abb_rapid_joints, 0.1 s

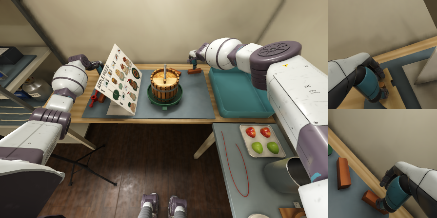R joints 93 14 -120 40 72 -21 34, 1014 -138 95, 20 -13 -97, 94 29 16, 40, tips 21 28 153, 30 88 154, 6 88 154. L joints 52 34 -13 51 44 -53 3, 862 558 52, 6 -20 -98, -97 -26 0, 34, tips 21 -31 153, 30 -85 155, 6 -86 154. Torso joints 545. Base. Head 6 56. Camera 130 8 732, 56 6 -83, 11 -99 0
T_ROB_R: MoveAbsJ [93.4,13.7,-120.2,40.2,72.3,-21.5,34.4], vmax, fine, tool0;
T_ROB_R: g_MoveTo 39.8;
T_ROB_R: Set_thumb [21.3,27.8,153.1];
T_ROB_R: Set_index [30.1,87.7,154.5];
T_ROB_R: Set_middle [6.1,88.2,154.4];
T_ROB_L: MoveAbsJ [52.0,34.3,-12.5,50.7,44.0,-52.7,3.2], vmax, fine, tool0;
T_ROB_L: g_MoveTo 34.3;
T_ROB_L: Set_thumb [21.4,-30.7,153.1];
T_ROB_L: Set_index [29.8,-85.0,154.9];
T_ROB_L: Set_middle [5.6,-85.8,154.2];
Set_torso [544.9];
Set_base [0.0,0.0,0.0];
Set_head [6.0,56.0];

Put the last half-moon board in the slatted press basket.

T_ROB_R: g_MoveTo 39.6;
T_ROB_R: Set_thumb [21.3,28.0,153.1];
T_ROB_R: Set_middle [6.1,88.2,155.0];
T_ROB_L: MoveAbsJ [52.0,34.1,-12.5,50.3,44.0,-52.4,3.0], vmax, fine, tool0;
T_ROB_L: g_MoveTo 33.9;
T_ROB_L: Set_thumb [21.1,-30.1,153.0];
T_ROB_L: Set_index [29.8,-84.6,154.8];
T_ROB_L: Set_middle [5.7,-86.2,154.8];
Set_base [0.1,0.1,0.0];
